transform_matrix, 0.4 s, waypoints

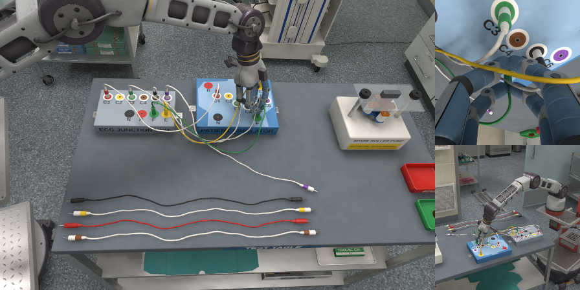R 1067 -72 81, 16 -29 -94, 89 45 1, 0, tips 18 -3 147, 18 7 148, -18 9 147, -18 -7 147. Base. Camera 705 -570 767, 25 49 -84, 93 -35 8
matrix: -0.425 0.891 0.158 1.067 0.843 0.453 -0.289 -0.072 -0.330 0.010 -0.944 0.081; gripper: 0.000; thumb: 0.018 -0.003 0.147; index: 0.018 0.007 0.148; middle: -0.018 0.009 0.147; ring: -0.018 -0.007 0.147
base: 0.000 0.000 0.000

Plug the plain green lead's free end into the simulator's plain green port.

matrix: -0.426 0.891 0.156 1.067 0.843 0.453 -0.290 -0.072 -0.329 0.008 -0.944 0.067; thumb: 0.018 0.008 0.141; index: 0.018 -0.010 0.140; middle: -0.018 -0.007 0.140; ring: -0.018 0.008 0.140
base: 0.000 -0.001 0.000
